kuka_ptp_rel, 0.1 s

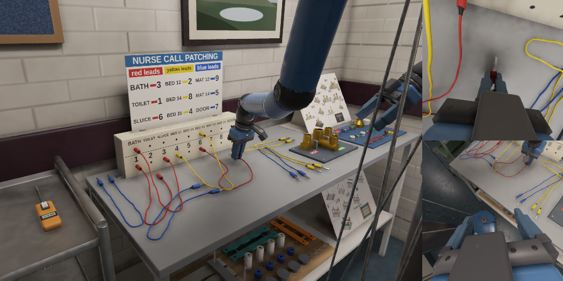R joints -24 -17 128 40 -94 -62, 285 34 1042, -6 68 -73, 100 9 0, 94. L joints 22 12 66 -6 -66 28, 503 413 817, 16 18 -97, 74 -67 0, 13. Torso joints 817. Base. Camera -560 358 1269, 93 14 -35, 15 -99 0

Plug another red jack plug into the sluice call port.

R: PTP_REL {A1 -0.03, A2 0.08, A3 -0.06, A4 -0.01, A5 -0.01, A6 0.04}
L: PTP_REL {A1 0.61, A2 -0.99, A3 5.27, A4 0.36, A5 -4.12, A6 -1.35}
L: GRIP(0.0)
